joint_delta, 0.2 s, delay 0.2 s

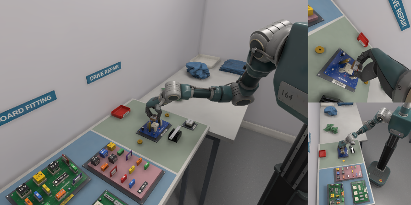R joints -22 28 22 112 2 -74 38, 341 -480 88, -13 -13 -98, 69 -72 1, 26, tips 16 27 124, 25 67 126, 8 67 126, -10 43 56, -22 42 51. Torso joints 889. Base. Camera 542 304 681, -21 -82 -53, -97 24 1

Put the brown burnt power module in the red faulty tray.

R575564517444561468459485t504532488i496482494m498483493r500500500l500500500 B500500500
